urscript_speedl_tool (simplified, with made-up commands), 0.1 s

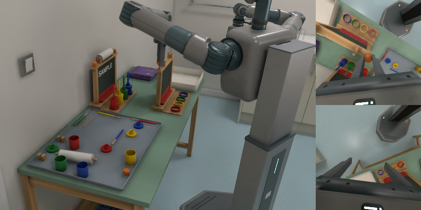R 500 562 1862, 0 100 1, -76 0 -65, 128. L 48 602 1710, -1 100 0, 35 0 -94, 28. Base. Camera 1671, 3 46 89, 100 -6 0

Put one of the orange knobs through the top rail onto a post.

right: speedl(in_tool([0.000, 0.000, 0.000, 0.00, 0.00, 0.00]), a=5)
right: rq_move(0)
left: speedl(in_tool([-0.008, 0.000, 0.027, 0.00, 0.00, 0.00]), a=5)
left: rq_move(218)
set_base([0.000, 0.000, 0.00])
